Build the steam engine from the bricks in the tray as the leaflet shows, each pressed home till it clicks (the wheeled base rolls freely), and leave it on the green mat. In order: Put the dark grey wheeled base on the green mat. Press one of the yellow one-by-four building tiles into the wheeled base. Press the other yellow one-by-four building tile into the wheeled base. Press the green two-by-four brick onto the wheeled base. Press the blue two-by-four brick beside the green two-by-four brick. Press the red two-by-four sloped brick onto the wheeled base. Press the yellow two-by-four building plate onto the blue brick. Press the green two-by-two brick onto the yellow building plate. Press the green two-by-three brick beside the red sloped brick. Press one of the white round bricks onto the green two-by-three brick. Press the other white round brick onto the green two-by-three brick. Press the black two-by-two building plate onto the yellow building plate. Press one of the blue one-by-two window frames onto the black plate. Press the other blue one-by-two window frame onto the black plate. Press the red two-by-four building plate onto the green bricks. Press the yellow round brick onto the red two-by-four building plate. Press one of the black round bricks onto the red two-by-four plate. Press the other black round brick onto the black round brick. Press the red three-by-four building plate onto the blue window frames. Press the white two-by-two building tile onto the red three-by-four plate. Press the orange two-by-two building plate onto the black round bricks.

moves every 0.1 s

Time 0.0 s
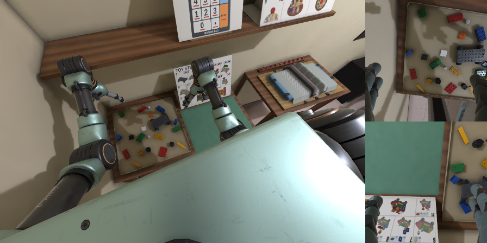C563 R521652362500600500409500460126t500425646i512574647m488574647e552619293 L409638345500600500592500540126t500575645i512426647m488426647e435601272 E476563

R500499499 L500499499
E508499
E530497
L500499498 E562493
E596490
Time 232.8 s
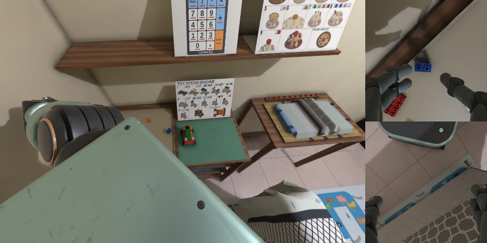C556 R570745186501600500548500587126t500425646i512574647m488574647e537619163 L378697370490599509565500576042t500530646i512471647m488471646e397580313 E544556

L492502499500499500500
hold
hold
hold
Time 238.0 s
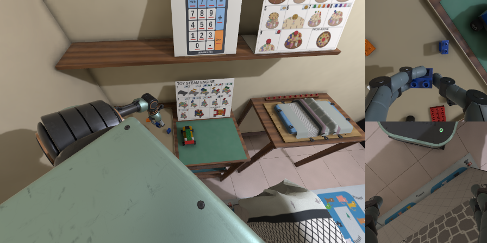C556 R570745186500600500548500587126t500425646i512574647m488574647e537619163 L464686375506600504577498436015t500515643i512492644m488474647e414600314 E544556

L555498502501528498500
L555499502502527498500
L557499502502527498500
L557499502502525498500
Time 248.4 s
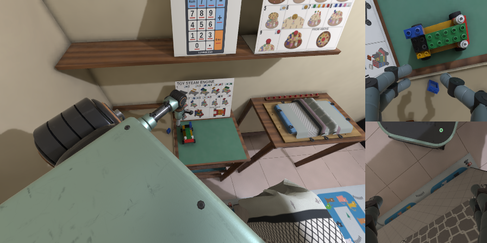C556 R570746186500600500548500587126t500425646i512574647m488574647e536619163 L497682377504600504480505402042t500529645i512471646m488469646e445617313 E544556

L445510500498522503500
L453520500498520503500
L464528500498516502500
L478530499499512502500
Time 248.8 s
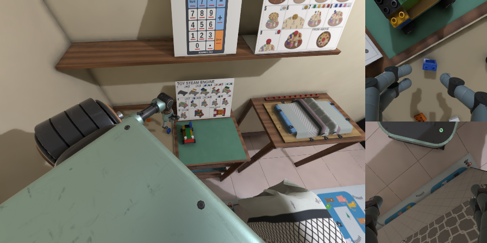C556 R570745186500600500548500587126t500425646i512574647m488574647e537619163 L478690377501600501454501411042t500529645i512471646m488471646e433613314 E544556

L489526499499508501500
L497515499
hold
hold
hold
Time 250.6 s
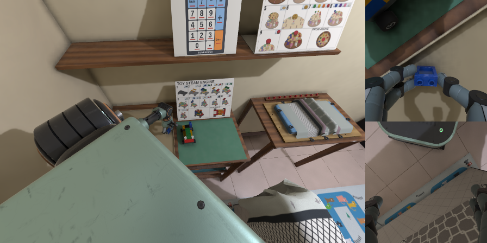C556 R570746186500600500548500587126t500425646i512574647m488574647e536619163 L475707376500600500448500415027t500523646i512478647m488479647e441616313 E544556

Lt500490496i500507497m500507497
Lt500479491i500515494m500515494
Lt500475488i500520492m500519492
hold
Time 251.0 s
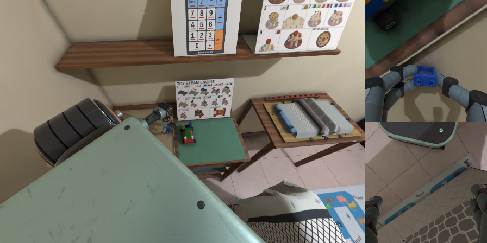C556 R570746186500600500548500587126t500425646i512574647m488574647e536619163 L475708376500600500448500415024t500520644i512479646m488480645e441616313 E544556

L500493499t500475488i500521492m500519493
L500483499t500478491i500521493m500515496
L499468500t500485495i500520494m500501501
L499453500i500522493m500498502
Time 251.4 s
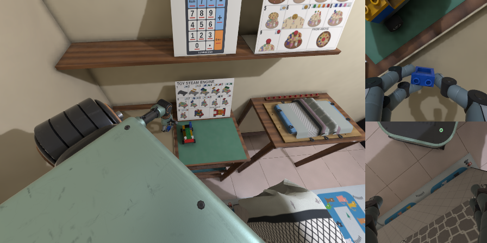C556 R570746186500600500548500587126t500425646i512574647m488574647e536619163 L475699377500600500448500415019t500518644i512476647m488488644e437615312 E544556

L503447499500495500500t500485494i500524491m500500501
L511447499500486500500t500482492i500526490m500504499
L523460500500476500500t500480491i500528489m500506498
L538477500499470500500t500479490i500529488m500506497
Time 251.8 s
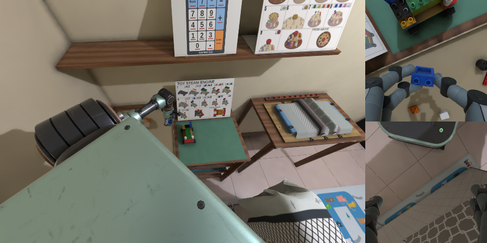C556 R570745186501600500548500587126t500425646i512574647m488574647e537619163 L480681377500600501464501407018t500517644i512476647m488488644e431611315 E544556

L547490500499468500500t500477489i500531487m500508497
L548496500500470500500t500479491i500529489m500505499
L541499500500476500500t500477489i500531487m500506498
L532501499500483500500
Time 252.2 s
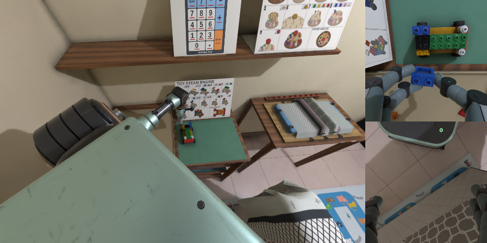C556 R569746186500600500548500587126t500425646i512574647m488574647e536619163 L499679377500600500508500400018t500517644i512476647m488489644e447617315 E544556

L520501499500491500500
hold
L501500499501499500500
L499499500
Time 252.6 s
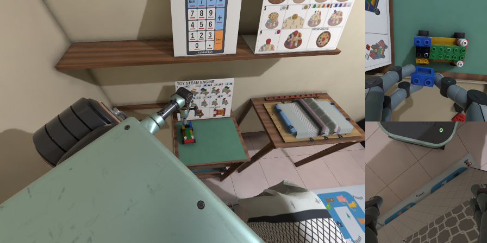C556 R570746186500600500548500587126t500425646i512574647m488574647e536619163 L503680377500600500513500401018t500517644i512476647m488489644e453618315 E544556

hold
L499503500501500499500
L498511502502498497500
L497518502504496495500
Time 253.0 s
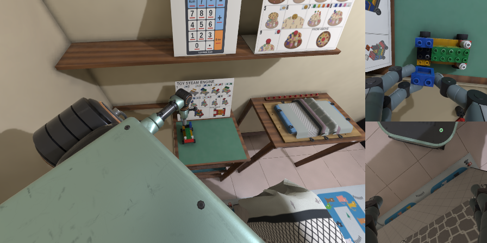C556 R569746186500600500548500587126t500425646i512574647m488574647e536619163 L503683378503600502515502401018t500517644i512476647m488489644e453618314 E544556

L497521501505495494500
L498521499505496495500
L499518498503498497500i500532486m500505499
L500512498
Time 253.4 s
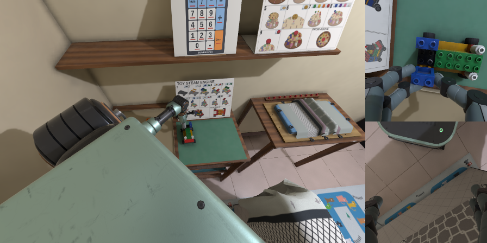C556 R570745186500600500548500587126t500425646i512574647m488574647e536619163 L503691378508599507520506402018t500517644i512476647m488489644e451619311 E544556

L500506499
L500501500
hold
hold
L500499499500499500500
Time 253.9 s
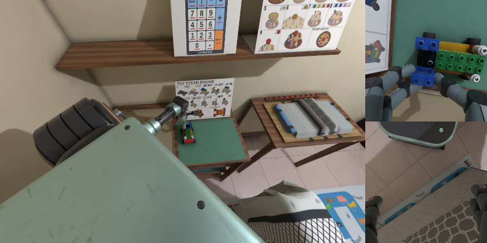C556 R570746186500600500548500587126t500425646i512574647m488574647e536619163 L502692378508599508520506402018t500517644i512476647m488489645e451619311 E544556

L500501499
L500502499
L500503499
L500503499
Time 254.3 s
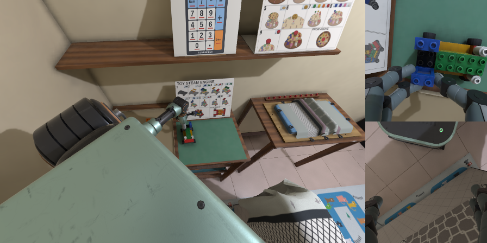C556 R570746186500600500548500587126t500425646i512574647m488574647e536619163 L503693378508599508520506402018t500517644i512476647m488489645e451619311 E544556

L500503499
L499504499
L499505499i500533485m500504499
L499506499
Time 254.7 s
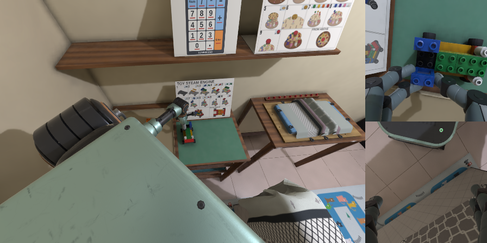C556 R570746186500600500548500587126t500425646i512574647m488574647e536619163 L503694378508599508520506402018t500517644i512476647m488489645e452619311 E544556

L499505499
hold
hold
hold
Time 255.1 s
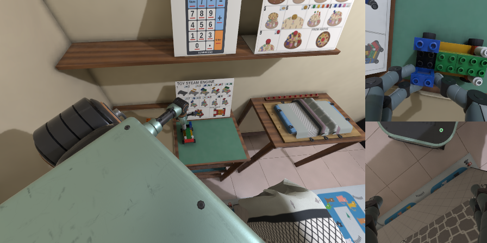C556 R570746186500600500548500587126t500425646i512574647m488574647e536619163 L503694379508599508520506402018t500517644i512476647m488489645e452619311 E544556

L499505499
L499503499t500489496i500517495m500502500
L499500499t500501500i500501500m500501500
L499498500500500500500t500502500i500499500m500499500
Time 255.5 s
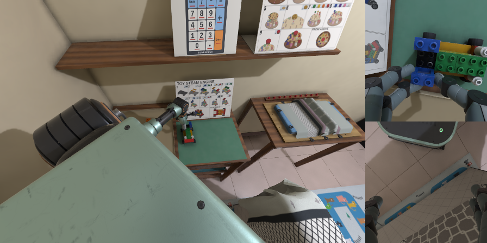C556 R570746186500600500548500587126t500425646i512574647m488574647e536619163 L503694378508599508520506402019t500518644i512475647m488488645e452619311 E544556

Lt500502500i500498500m500497500
Lt500502500i500497500m500495500
Lt500507501i500494500m500487501
L500498499t500507501i500495499m500484501
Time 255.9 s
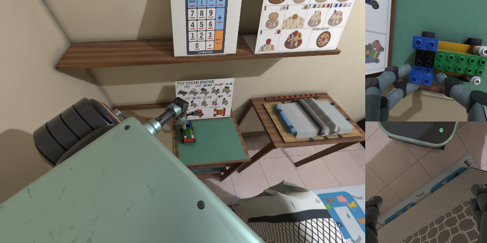C556 R570745186500600500548500587126t500425646i512574647m488574647e536619163 L503694378508599508520506402028t500522644i512470648m488483645e452619311 E544556

L500498499t500506501m500484501
L500494499t500504501m500487501
L499489499i500501500
L499484499i500502500m500500501
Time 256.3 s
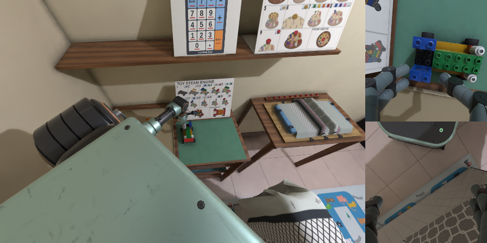C556 R570746186500600500548500587126t500425646i512574647m488574647e536619163 L502691378508599508520506402044t500528646i512468647m488466646e451619311 E544556

L499481499i500504500m500505500
L499483499i500504500
Lm500504500
L500497499
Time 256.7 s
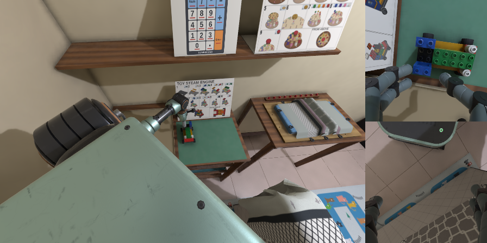C556 R570746186500600500548500587126t500425646i512574647m488574647e536619163 L502686378508599508520506402040t500528646i512472647m488472647e449619311 E544556

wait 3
Lt500501500
Lt500507502i500493502m500493502
Lt500519504i500480504m500480504
Lt500536502i500464502m500464502
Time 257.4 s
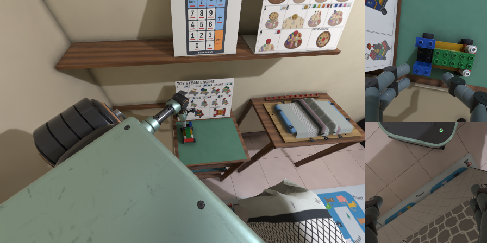C556 R570746186500600500548500587126t500425646i512574647m488574647e536619163 L502686378508599508520506402055t500536648i512464649m488464649e449619311 E544556

Lt500536499i500464498m500464498
Lt500526496i500475496m500475496
Lt500513496i500487496m500487496
Lt500506498m500494498
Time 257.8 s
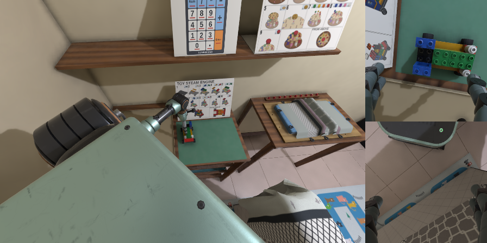C556 R570746186500600500548500587126t500425646i512574647m488574647e536619163 L502686378508599508520506402126t500573646i512429647m488429647e449619311 E544556

hold
L498499500t500496500i500504500m500504500
L491499504500504501500t500488500i500513500m500512500
L482500510499509502500t500489500i500512500m500512500
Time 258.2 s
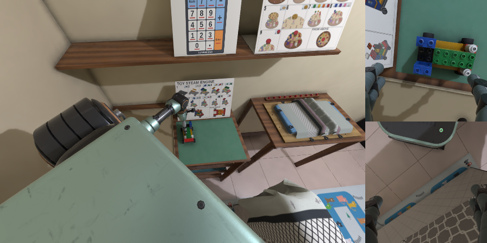C556 R570746186500600500548500587126t500425646i512574647m488574647e536619163 L501686379508599508519506402120t500569646i512433647m488432647e448618312 E544556

L472500516498517504500t500490500i500511500m500511500
L466503519498524505500t500493500i500512500m500511500
L469511517497527505500t500494499i500512500m500512500
L475520514497525504500t500495499i500512500m500511500
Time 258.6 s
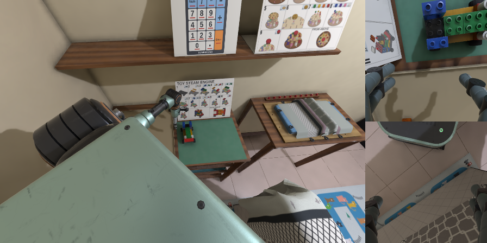C556 R570745186500600500548500587126t500425646i512574647m488574647e536619163 L489688385503600503488503401094t500558646i512448647m488447647e445614318 E544556

L486523508498519503500t500493499i500512495m500511496
L493521503499513502500t500492500i500512491m500512492
L499513499500507501500t500491500i500513485m500513486
L500505498500502501500t500491497i500511489m500512488
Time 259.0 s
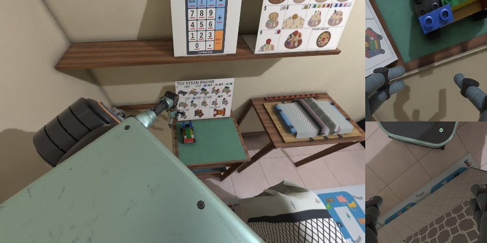C556 R570746186500600500548500587126t500425646i512574647m488574647e536619163 L485697387501600500468500405068t500549645i512465637m488464638e450614320 E544556

Lt500491493i500510493m500510492
Lt500491490i500510498m500510497
Lt500487487i500506499m500506499
Lt500489491i500505500m500505500 B500500501
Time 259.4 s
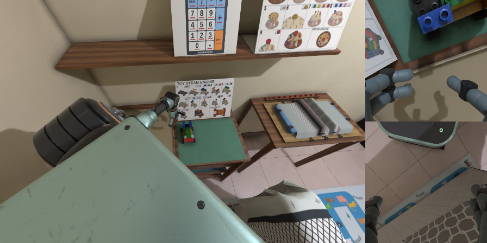C556 R570746186500600500548500587126t500425646i512574647m488574647e536619163 L485697388500600500468500405042t500535635i512477631m488476631e450614321 E544556

Lt500492495i500503500m500504500 B500500508
Lt500494499 B500500520
Lt500495500 B500500534
Lt500496500 B500500545
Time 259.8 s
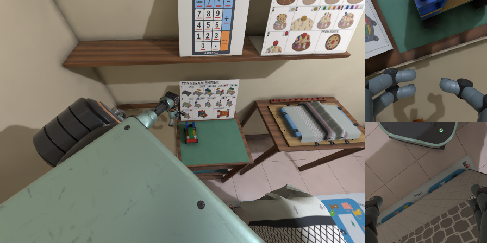C556 R569746186500600500548500587126t500425646i512574647m488574647e536619163 L485697388500600500468500405030t500526630i512479631m488479631e450614321 E544556

Lt500494498i500503499m500502499 B499500556
Lt500497500i500501500m500501500 B499499564
Lt500497499i500504499m500504499 B499499573
Lt500500501i500499500m500499500 B500499578
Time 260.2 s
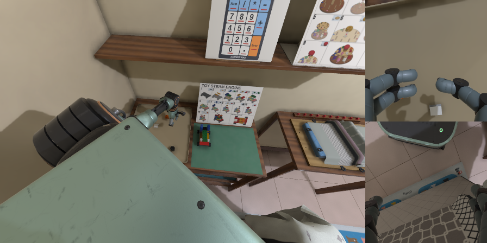C556 R570745186500600500548500587126t500425646i512574647m488574647e536619162 L485697387500600500468500405023t500521629i512481630m488481630e450614320 E544556

Lm500499500 B500500581
B499500581
B499500582
B499499577
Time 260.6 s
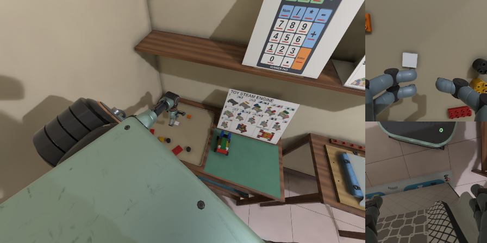C556 R570746186500600500548500587126t500425646i512574647m488574647e536619162 L485697387500600500468500405024t500521630i512480630m488480630e450614320 E544556

B500499570
B499500563
B500500552
B500500543
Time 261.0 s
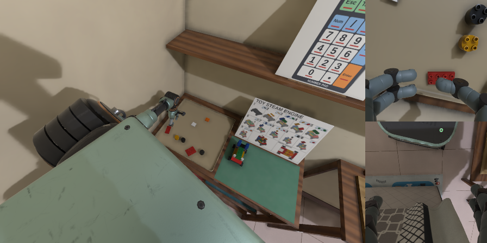C556 R570746186500600500548500587126t500425646i512574647m488574647e536619163 L485697388500600500468500405024t500521630i512480630m488480630e450614321 E544556

B500499530
B499500516
hold
hold
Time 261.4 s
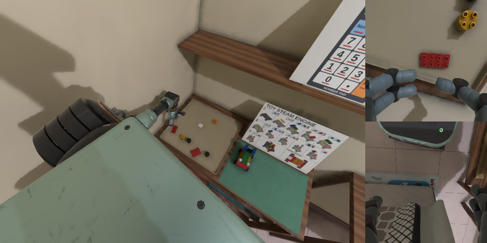C556 R570745186500600500548500587126t500425646i512574647m488574647e536619162 L485697387500600500468500405024t500521630i512480630m488480630e450614320 E544556

hold
hold
L503510500
L505521500
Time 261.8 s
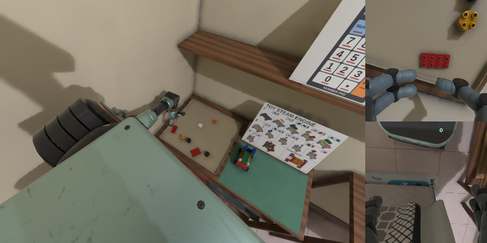C556 R570746186500600500548500587126t500425646i512574647m488574647e536619163 L486698388500600500468500405024t500521630i512480630m488480630e451614321 E544556

L506532499500501500500
L503536499
L502531499
L500522499
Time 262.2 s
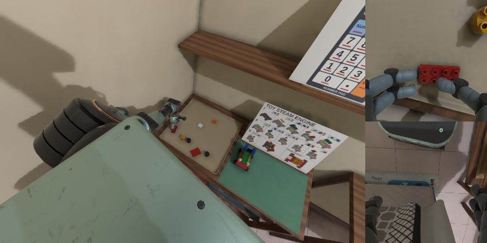C556 R570746186500600500548500587126t500425646i512574647m488574647e536619163 L487711388500600499468499405024t500521630i512480630m488480630e462612325 E544556

L499511499
hold
hold
L499502499
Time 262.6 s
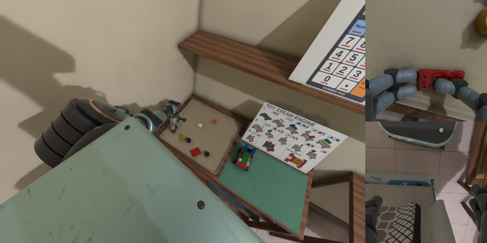C556 R570746186500600500548500587126t500425646i512574647m488574647e536619163 L487714388500600500468500405023t500520628i512480630m488480630e465611327 E544556

hold
Lt500502503
L499502498
L501502494t500503503
L504502490
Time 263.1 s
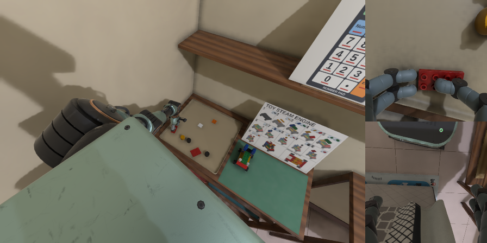C556 R570746186500600500548500587126t500425646i512574647m488574647e536619163 L488714387500600500468500405023t500519628i512480630m488480630e465611326 E544556

L506502486t500504504
L506502486
L504502488
Lt500505504
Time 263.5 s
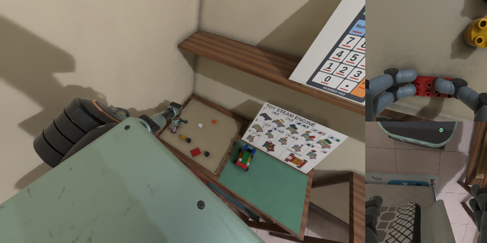C556 R570746186500600500548500587126t500425646i512574647m488574647e536619163 L490714384500600500467500405023t500520629i512480630m488479631e463614322 E544556

Lt500505504
L499503497
Lt500505504
Lt500506504m500502500
Lt500511504i500495500m500497500
L499500497t500518505i500491501m500491500
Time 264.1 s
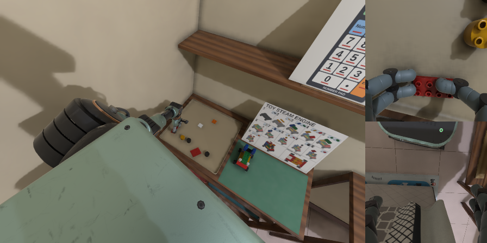C556 R570746186500600500548500587126t500425646i512574647m488574647e536619163 L490714384500600500467500405028t500523629i512477630m488478631e463614322 E544556

L498496496t500519504i500492500
L498489496500497500500t500516504m500495500
L498482498500492500500t500504500
L499478499500477500500t500494497
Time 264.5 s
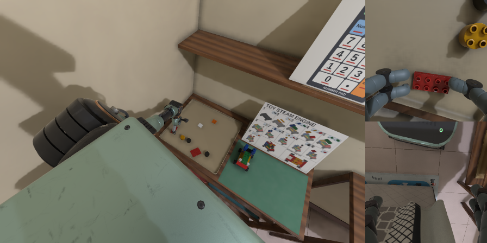C556 R570745186500600500548500587126t500425646i512574647m488574647e536619162 L490710383500600500472500404051t500539633i512471631m488471631e459616319 E544556

L499480498500462500500t500491497
L499482498501452500500
L499485497500450500500t500497499
L499486496500448500500
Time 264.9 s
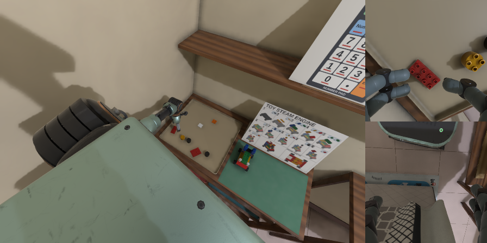C556 R570746186500600500548500587126t500425646i512574647m488574647e536619163 L490703382500600500540500408042t500530630i512471630m488471631e454616317 E544556

L498486496500449500500
L497487494500452500500
L496488492500456500500
L497492491500465500500
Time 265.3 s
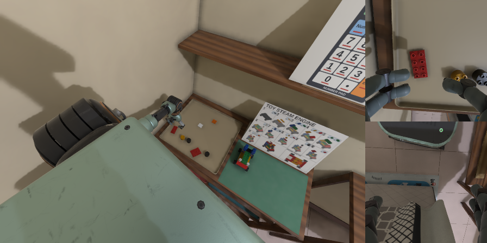C556 R570746186500600500548500587126t500425646i512574647m488574647e536619163 L489698380500600500587500452042t500530630i512471630m488471631e449617315 E544556

L497495491500475500500
L498497494500486500500
hold
hold
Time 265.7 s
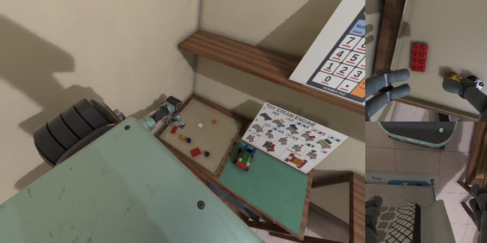C556 R570746186500600500548500587126t500425646i512574647m488574647e536619163 L488697378500600500595500468042t500530630i512471630m488471631e447617314 E544556

hold
L503499503500504498500t500505503i500492507m500492506
L506499506499506496500t500509511i500485516m500484516
L505499505499505497500t500516515i500486514m500486514
